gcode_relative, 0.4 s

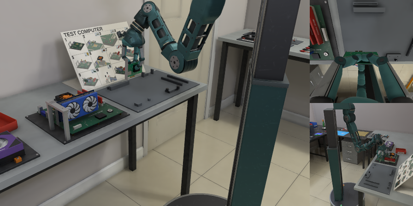R 413 -175 153, 2 -2 -100, -85 -53 -1, 5, tips 0 -7 151, 6 3 150, -16 9 152. Base. Camera 17 1042 579, 21 -88 -43, -97 -25 2

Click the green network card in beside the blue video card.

G91 G1 X25.5 Y91.9 Z8.8 A0.3 B0.4 C0.0 S22.7
